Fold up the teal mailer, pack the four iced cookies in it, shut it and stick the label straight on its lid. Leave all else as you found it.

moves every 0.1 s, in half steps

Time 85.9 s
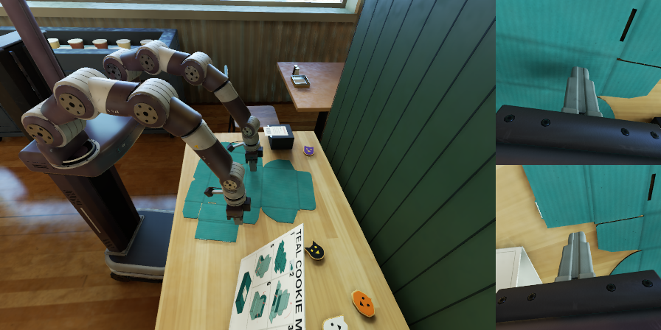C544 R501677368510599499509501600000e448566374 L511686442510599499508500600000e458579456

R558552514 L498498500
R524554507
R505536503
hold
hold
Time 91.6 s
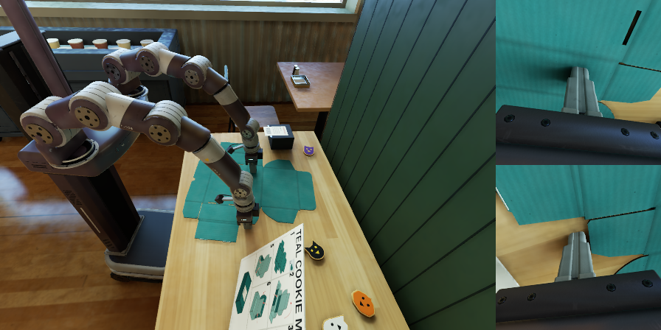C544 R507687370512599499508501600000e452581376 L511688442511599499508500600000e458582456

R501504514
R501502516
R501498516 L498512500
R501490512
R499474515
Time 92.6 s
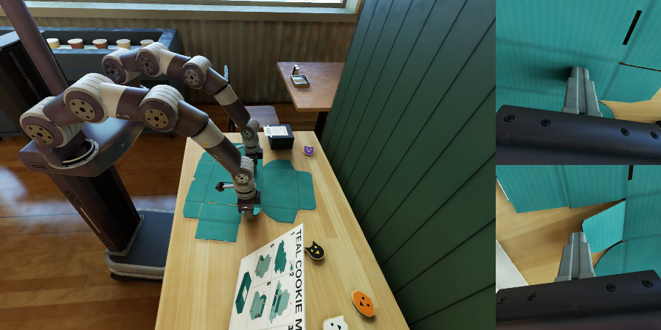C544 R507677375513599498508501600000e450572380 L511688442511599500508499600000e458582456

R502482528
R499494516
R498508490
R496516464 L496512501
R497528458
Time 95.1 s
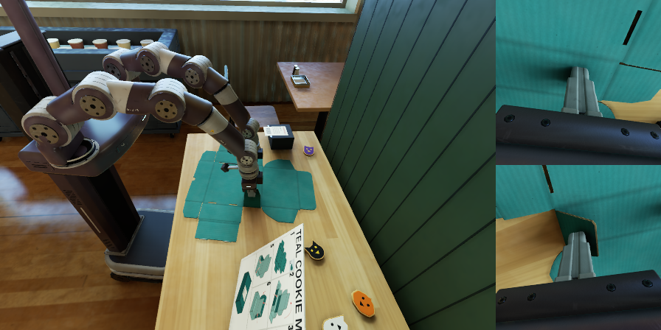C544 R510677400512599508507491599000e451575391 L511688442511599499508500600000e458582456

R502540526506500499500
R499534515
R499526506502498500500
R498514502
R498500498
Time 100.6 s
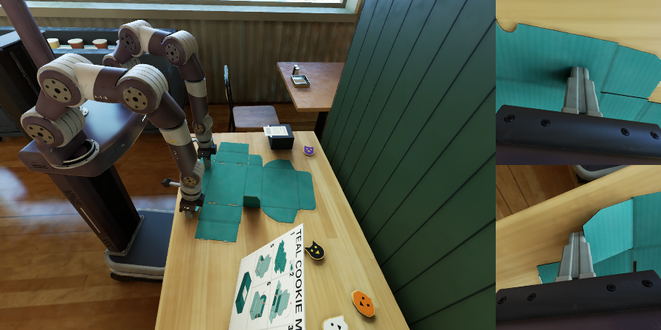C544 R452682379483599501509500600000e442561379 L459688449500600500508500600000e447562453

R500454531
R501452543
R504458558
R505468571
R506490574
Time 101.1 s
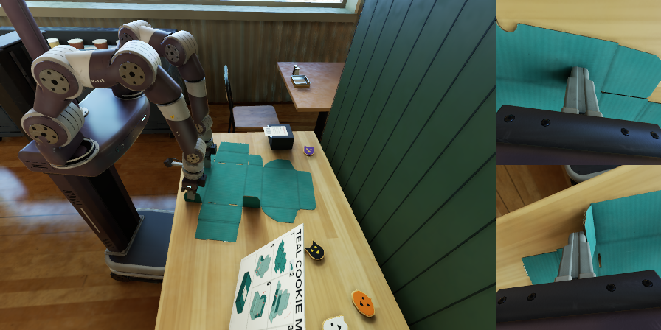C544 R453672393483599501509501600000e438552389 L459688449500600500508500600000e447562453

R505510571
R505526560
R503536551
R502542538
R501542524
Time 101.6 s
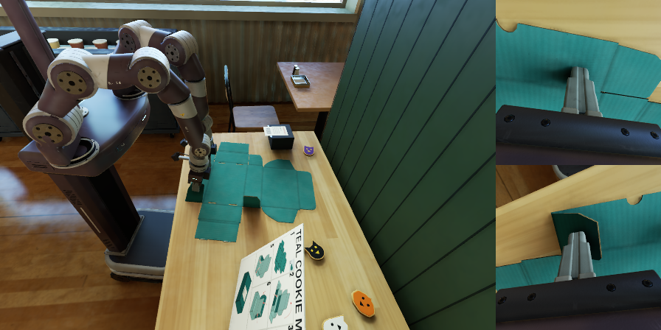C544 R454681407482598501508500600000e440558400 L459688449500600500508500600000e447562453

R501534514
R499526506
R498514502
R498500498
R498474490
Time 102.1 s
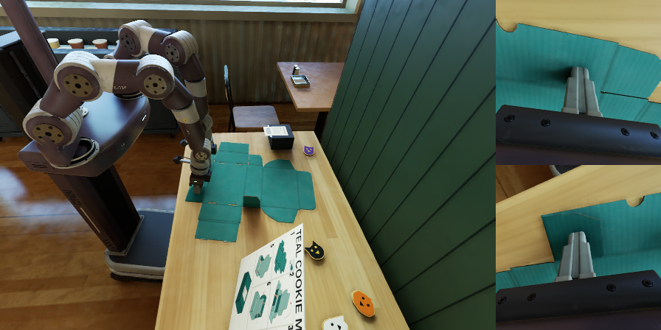C544 R454684408483598502509500600000e442563402 L459688449500600500508500600000e447562453

R498450480
R496442462
R495450446
R494468432
R499486429500498498500 L503502503
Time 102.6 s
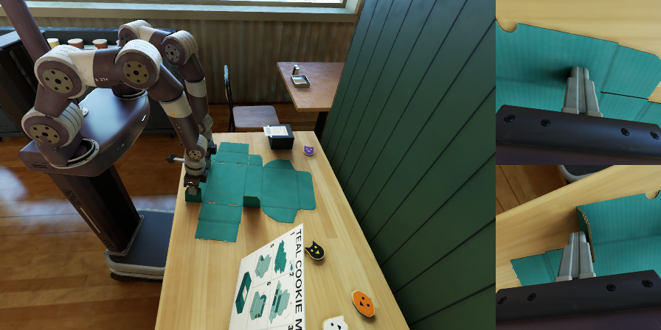C544 R453673395483599502508499600000e438552393 L459688449500600500508500600000e447562453

R534496450497498488500 L515486513
R573500476497500478500 L536468527
R594506509497500476500 L563468546
R595512531496500480500 L585484564
R589516553497500488500 L597494571
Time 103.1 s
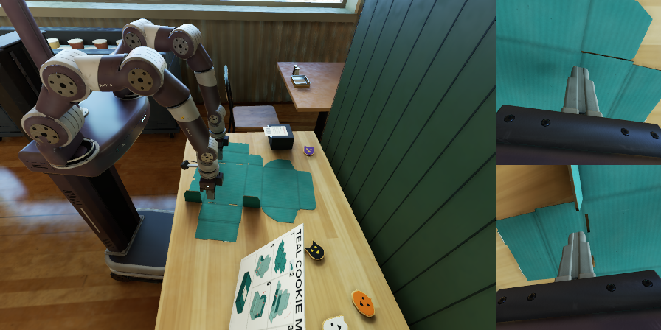C544 R474675394499600500508500600000e441555390 L474683459500600499508501600000e450560462

R583520564 L599494571
R587522553499500494500 L600494567
R595524535500500490500 L601496562501500496500
R603522511501500487500 L609500548500500490500
R601522495501500485500 L613506531501500484500
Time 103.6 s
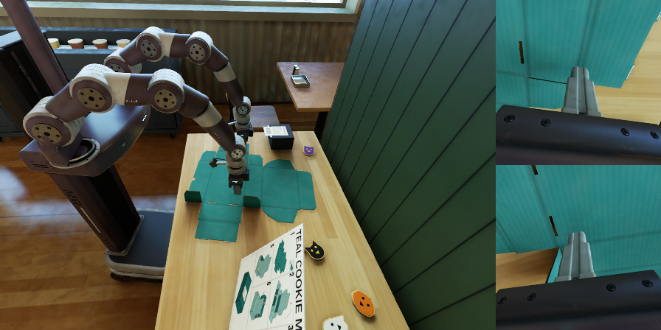C544 R499680403505600500508500600000e448570397 L502683475504600498508501600000e457568476

R579528489499500488500 L595518514500500482500
R553532491500500490500 L567524506501500484500
R525526495 L535518501
R508516498
R500512500500500498500 L499506494
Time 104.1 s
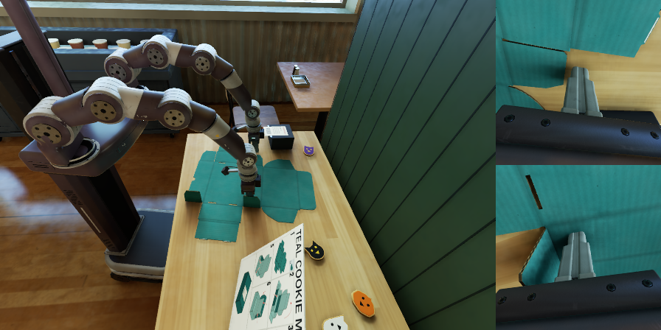C544 R509687402510599499508500600000e452582395 L514688477512599499508500600000e460579477

R498514498 L496510493
R498514498 L498512492
L500508490
L501506485
L500506480
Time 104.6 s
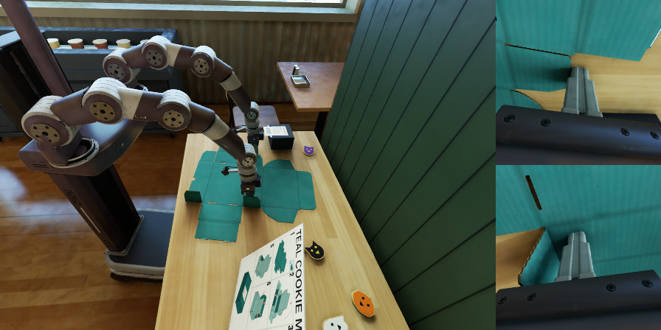C544 R509687402511599499508500600000e452584395 L514689475512599499509500600000e460580476

L498500482
L499492486
L499476486
L496464482
L495458477
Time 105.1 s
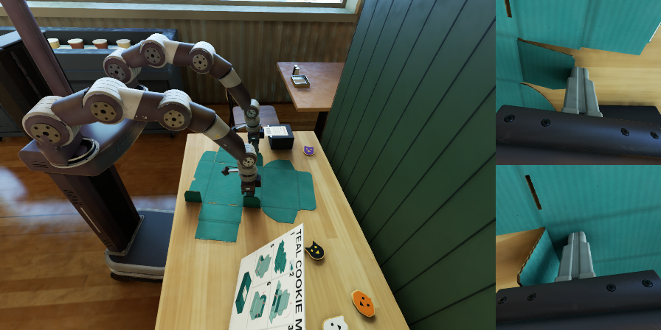C544 R509687402510599499508501600000e452584395 L514684473513599500508499600000e460576475

L494462473
L495466468
L495472466
L494482473
hold
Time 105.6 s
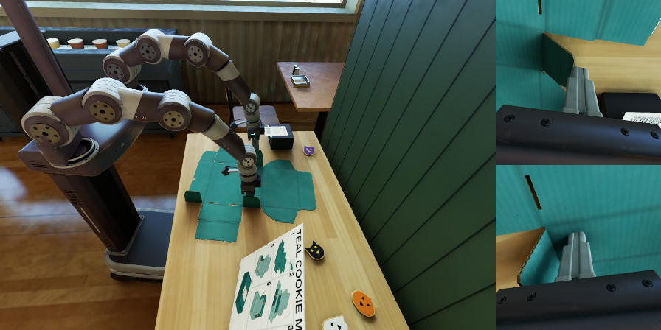C544 R509687402510599499508500600000e452584395 L514675468513599500509499600000e458569471

L498510511
L501522533
L500534539
L500540531
L499546516
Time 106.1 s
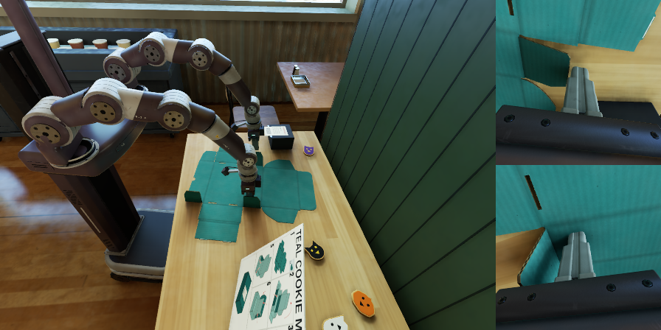C544 R509687402510599499508500600000e452584395 L514683475512599499509500600000e459574476

L499544506
L500528500
hold
hold
hold
R496512501 L502498491
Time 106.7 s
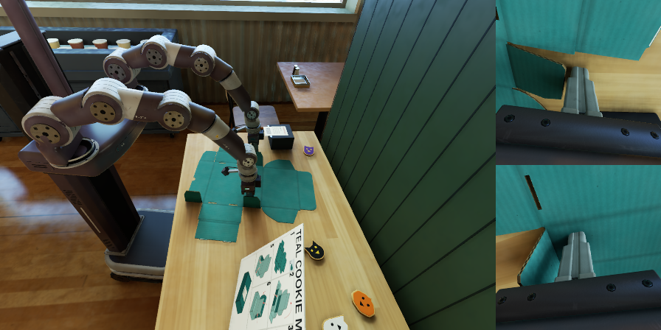C544 R509687402510599499508500600000e452584395 L514688475512599499509500600000e460579476

R496510501 L503496485
L503494483
L499488486
L497474484496500501500
L497460478494500501500
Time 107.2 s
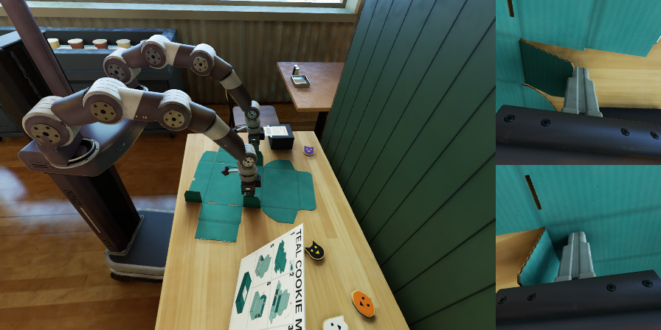C544 R509687402510599499508500600000e452583395 L515685472512599498508501600000e460577474

L495454468494500501500
L495452456496502499500
L493458440496502499500
L493468430494500501500
L492488426494500501500
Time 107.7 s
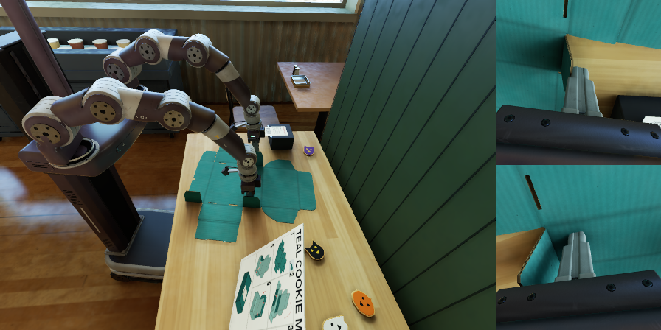C544 R509687402510599499508500600000e452583395 L513674459512599494509505599000e458568468

L493506428494500501500
L493524438494502501500
L495536450494502499500
L496540462494500499500
L497540474494500501500
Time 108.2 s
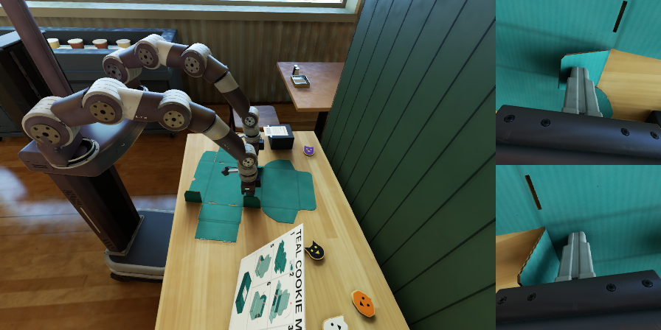C544 R509687402510599499508500600000e452583395 L512680444512599489510510599000e458575461

L497534486
L499526494
L500514498498500498500
L498500500
L500474510502500500500
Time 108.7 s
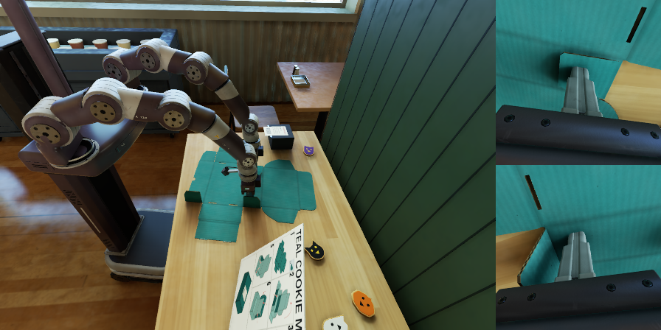C544 R509687402511599499508500600000e452583395 L512686441511598486510513599000e458580460

L503450522506500499500
L504442540506500499500
L503450554506500501500
L504468569506498501500
R492506502 L497488574507498503500
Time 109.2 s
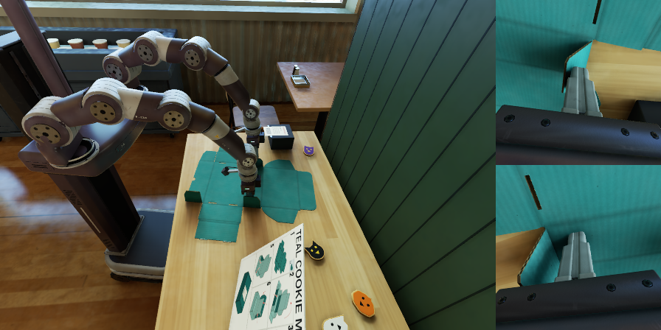C544 R509687402511599499508500600000e452583395 L513675453512599491509508599000e457569466

R476490503500500502500 L464504569510500510500
R450472505 L423514559512500520500
R416470508501500504500 L394516551510500520500
R385484508501500506500 L381518548508500519500
R373494511502500508500 L377518547506500517500
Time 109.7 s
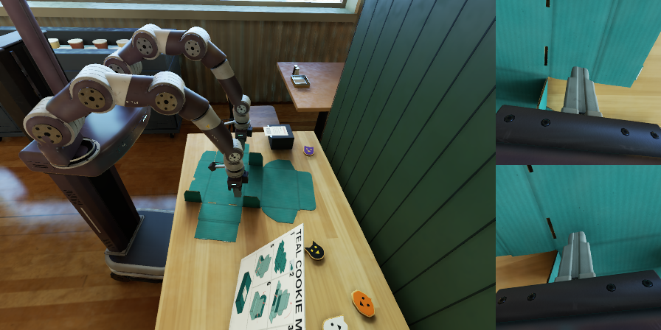C544 R496683403508600499508500600000e447570397 L497678467500600499509501600000e455563472

R371496511500502510500 L379520544504500518500
R373498509500502510500 L378520542501500516500
R377500510500500508500 L384520541501500514500
R397510508502500508500 L405526533503500512500
R428518505501500506500 L431530523502500510500
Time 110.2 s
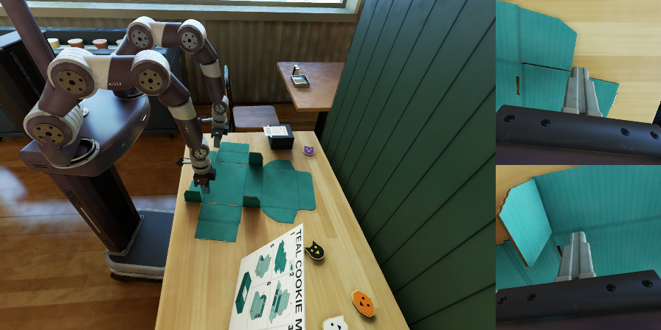C544 R464683406502600500508500600000e439560401 L466683479486599500509501600000e452560478

R462520502 L463522510
R485516499 L488508503
R496514499e502508500 L497506497e511506496
R498512498 L497510495
L496510493
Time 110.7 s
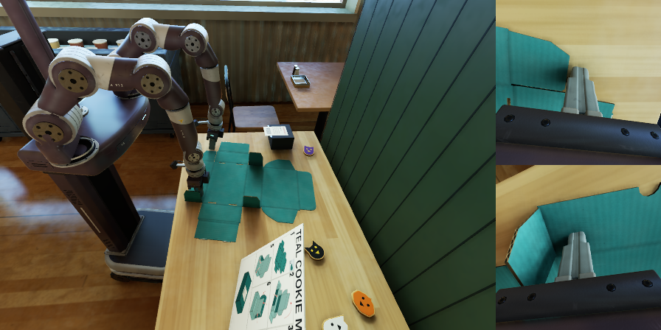C544 R457688406500600500509500600000e439563402 L459688480483599501509501600000e453563479

L498508490
L499504484
L498504480
L498498482
L497490486
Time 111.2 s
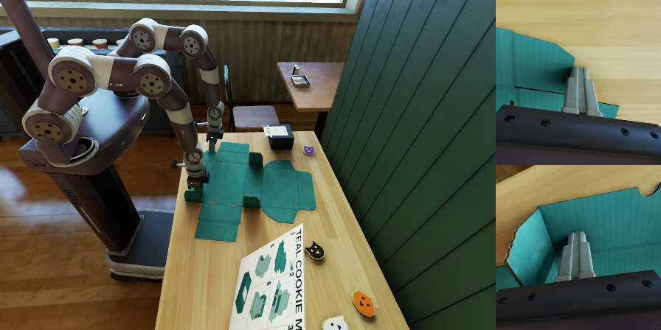C544 R457688406500600500509500600000e439563402 L459689478483599502508499600000e453564477

L497476486
L499462484498500500500
L498458480
L497460476
L496464472
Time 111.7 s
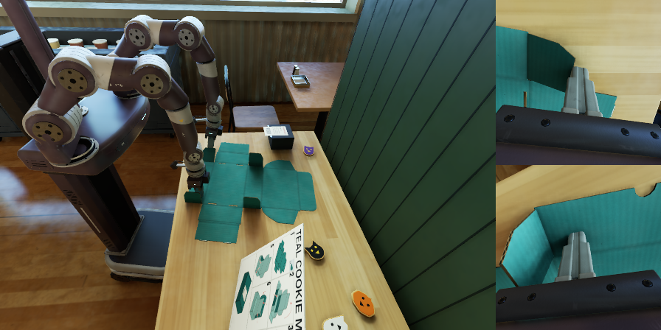C544 R457688406500600500509500600000e439563402 L459680475483599502508499600000e451556474

L496468470
L497480474
L497492486
L501504512
L501516535
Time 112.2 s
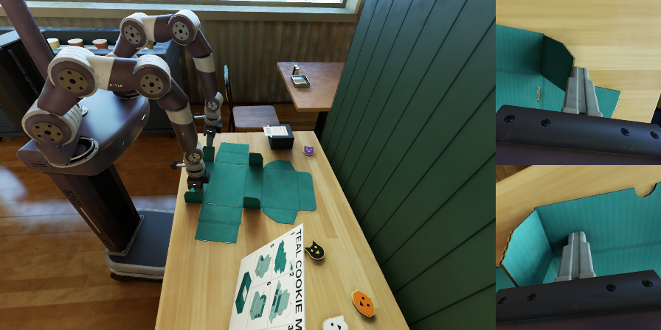C544 R457688406500600500509500600000e439563402 L459676472483599502508500600000e449552473

L503530540
L501542533
L499546516
L499542506
L500526500
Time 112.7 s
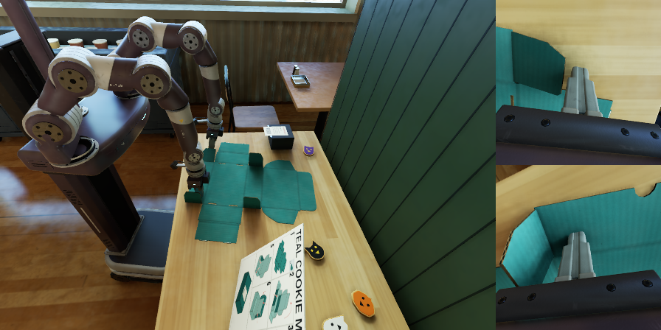C544 R457688406500600500509500600000e439563402 L459685479483598501508501600000e453562478

hold
hold
hold
L496500491
L494502483
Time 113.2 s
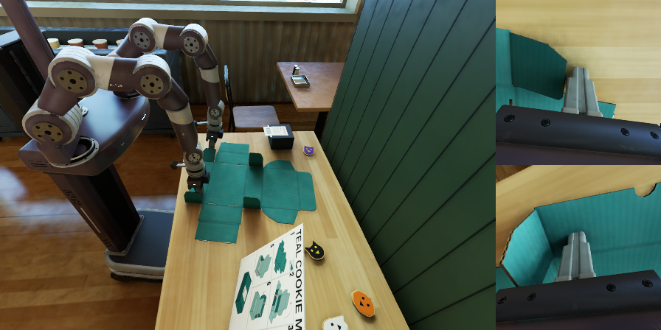C544 R457688406500600500509500600000e439563402 L459688478483599501508500600000e453563477

L494498483
L497490486
L497474484
L497460478
L495452466
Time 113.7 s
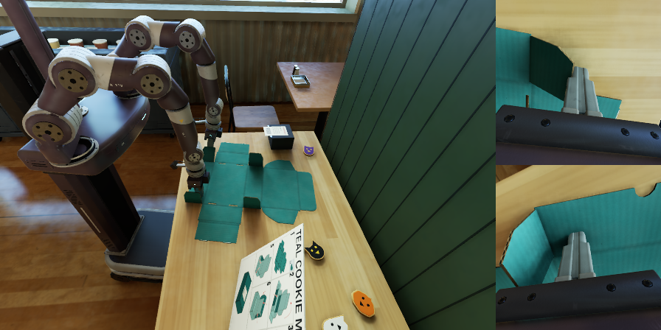C544 R457688406500600500509500600000e439563402 L458682473483599501508500600000e451559474

L494452454
L493458440
L493466430
L492486426
L493508428
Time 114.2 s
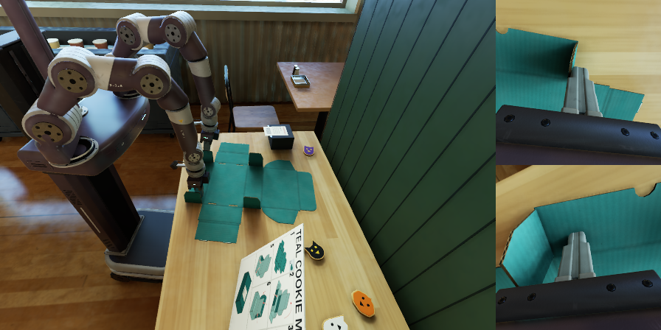C544 R457688406500600500509500600000e439563402 L457674456483599502508499600000e446551462

L493526438
L495534448
L496540462
L497542474
L497536486
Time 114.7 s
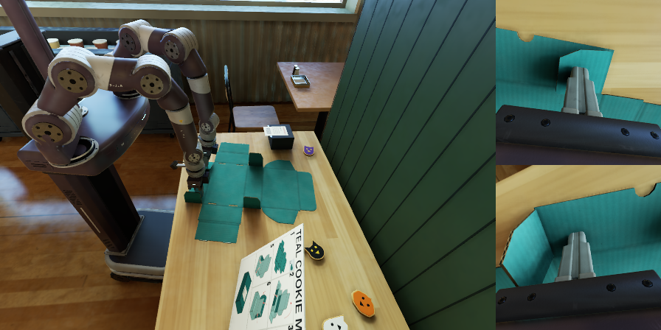C544 R457688406500600500509500600000e439563402 L456684445483598502508500600000e447560452

L499526494
L498514498
L498502500
L500478508
L501452522
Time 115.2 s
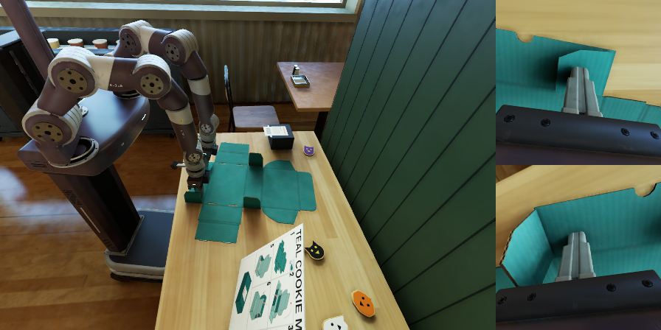C544 R457688406500600500509500600000e439563402 L456683446483599501508500600000e448561452

L503442540
L504450556
L504468569
R499502504500498500500 L501484573500502500500
R509488512503484497500 L487494552498522500500
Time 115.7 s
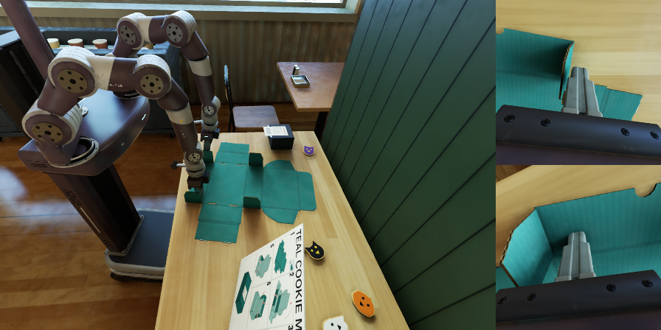C544 R458688406500600500508500600000e439563402 L457674460483599501509501600000e446551464

R522474526507466494500 L469496527494542501500
R539474539510446490500 L454496516492556502500
R550488551513430485500 L448496515492562500500
R553496556515422483500 L450498515490564500500
R555498558515420483500 L457500509490564500500
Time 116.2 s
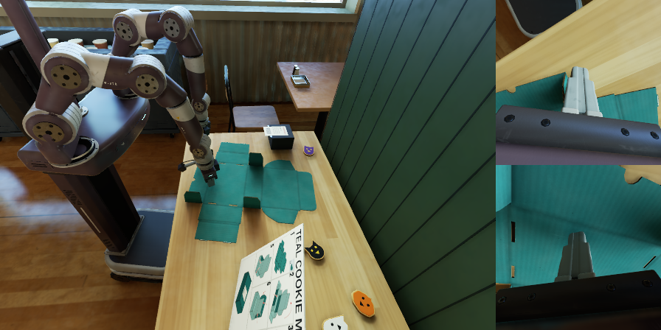C544 R470684419509599513451493587000e436564403 L445674466483599501560510580000e444548467

R553498558515420485500 L471510500490564502500
R553498558515420484500 L483522489490564502500
R554496560515420483500 L492530483490564500500
R551498559515422483500 L498532480490564500500
R546502554515426484500 L497532478490564500500
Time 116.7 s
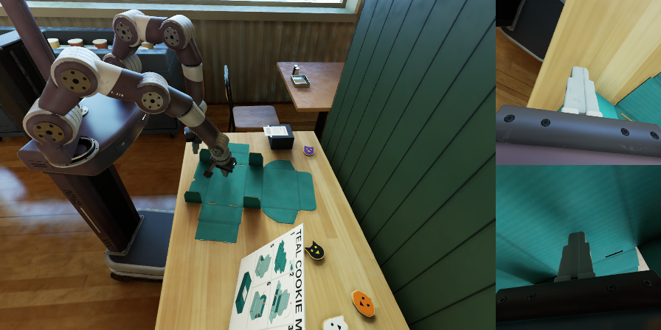C544 R484683435507595531405496532000e436575403 L442681463483598501594516531000e444554464

R541506547514436487500 L497530478490564500500
R524516528509460492500 L498526482490556500500
R506522509 L499520486492544500500
R498516498 L498512492496524501500
L497504497498508500500
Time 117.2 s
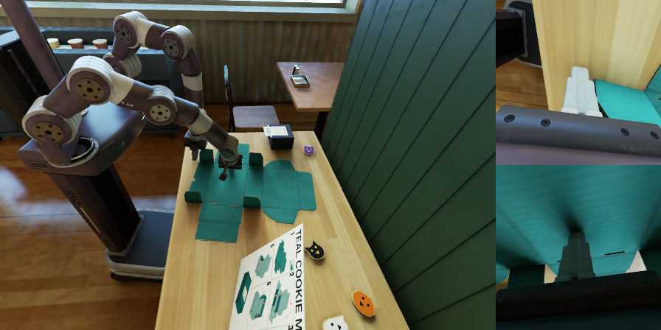C544 R489686440503593537400500508000e439585404 L442686459483598502598518492000e444561460

hold
hold
L500498500500500500500
hold
R496512499500500500530
R496516499 L498498500
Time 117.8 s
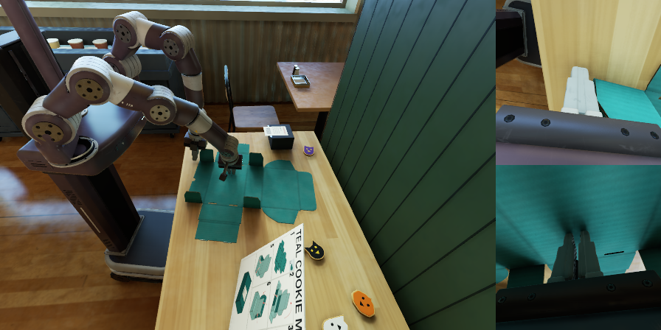C544 R488686440503592538400500508024e439585404 L442686459483598501598517492000e444561460

R498518498 L500494500
R502522498 L508490500500498498500
L516484499
L522478497499500496500
L526470498
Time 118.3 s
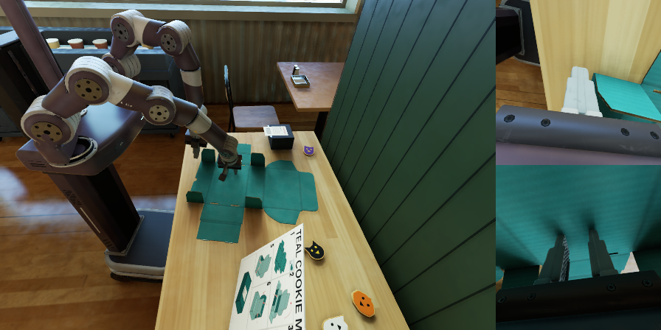C544 R488686440503592538400500508029e439585404 L445682459485599501599515492000e443557461

L526462498499500496500
L530460498
L534462497502500498500
L538466498502500498500
L544472497499500496500
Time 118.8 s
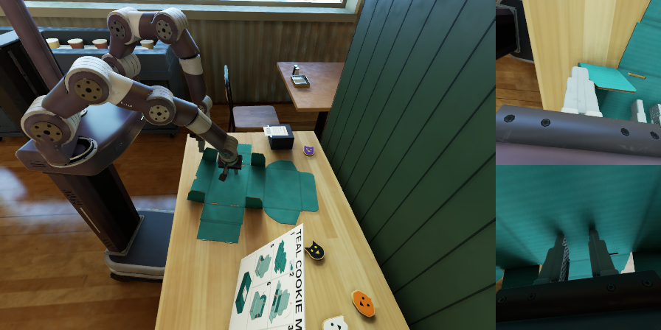C544 R488686440504592538400501508030e439585404 L452672459488599501599512493000e441549463

L550476495499500496500
L556482494499500494500
L558488494
L560496493499500494500
L558504496501500494500
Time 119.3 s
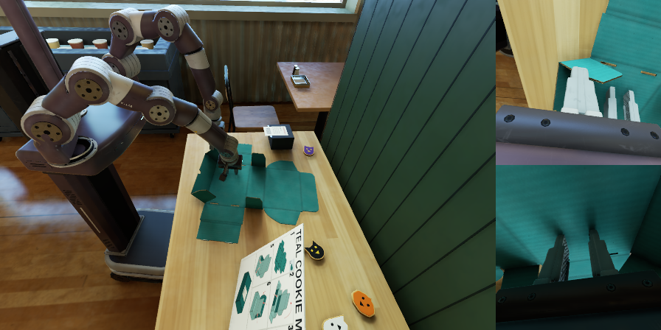C544 R489686440504592538400501508030e439585403 L464668457491600500599509493000e442548464

L556510496
L550516495499500496500
L546520496
L538524496499502496500
L532524497
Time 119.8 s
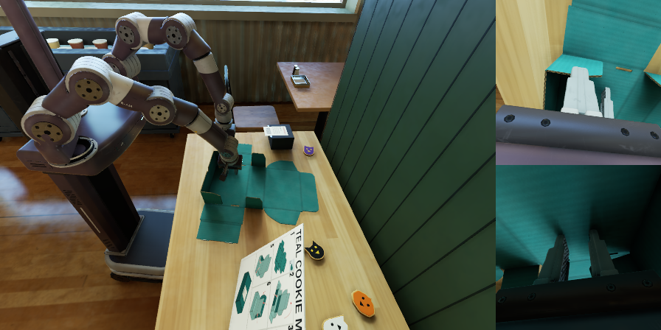C544 R489686440504592538400501508030e439585404 L477671456495600500600505492000e446553464

R493506495496500501500 L520520498500500498500
R489478488492500502500
R480444474486500503500
R470414455478500501500
R453414443470498502500
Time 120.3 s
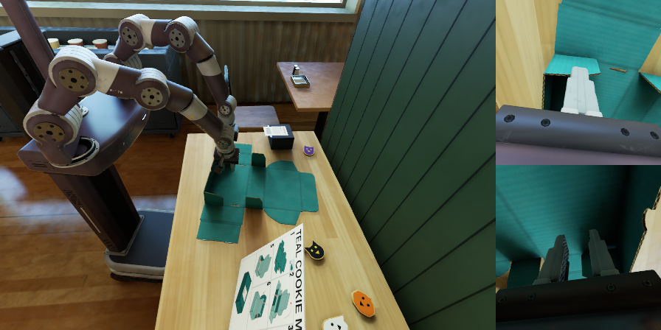C544 R485676434503596529400501508030e436572403 L480672456495600500600505492000e448555464

R441424437466498503500
R429448435466500503500
R415476438470500504500
R424510453476500503500
R453538471484500503500
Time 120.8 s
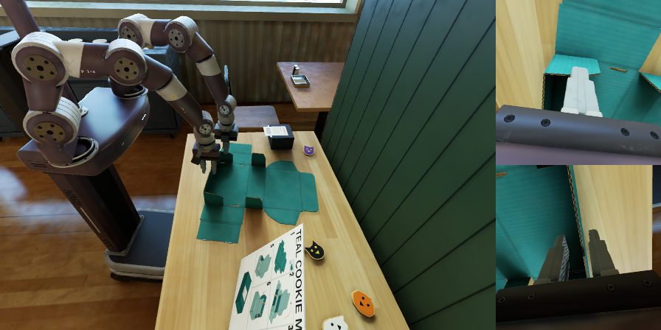C544 R466667419501600502400501508030e425555403 L479672456495600500600505492000e448555464

R477554487
R491556496
R496542499
R498520498
hold
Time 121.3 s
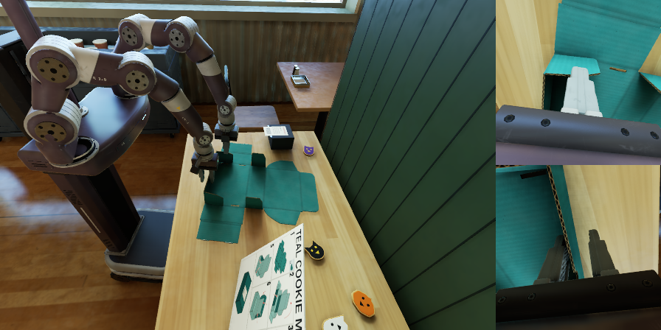C544 R464678418500600500400500508030e428563405 L480672456495600500600505492000e448555464

hold
hold
R500498500500500500470 L496506501
hold
hold
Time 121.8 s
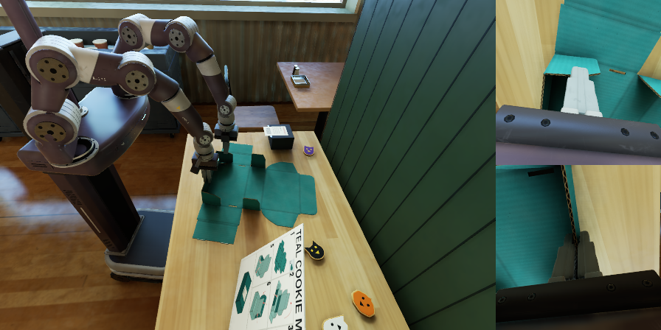C544 R465678418500600500400500509007e429563404 L479672456495600500600505492000e448555464

hold
hold
hold
R498500500500496500500
R505500503500498500500
R507500503 L511490502501500494500
